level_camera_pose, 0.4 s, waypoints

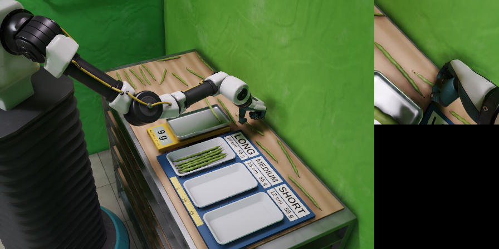R 228 938 1123, 0 100 0, 79 0 61, 9, tips 17 30 106, 18 64 108, 7 44 74, -10 40 66, -21 39 60. Base. Camera 966, 0 65 76, 100 0 0
R557734531500600500579500561009t500500500i500500500m500500500r500500500l500500500 B500500500

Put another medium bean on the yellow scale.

R557740531500600500579500561009t500499500i500500499m500500499
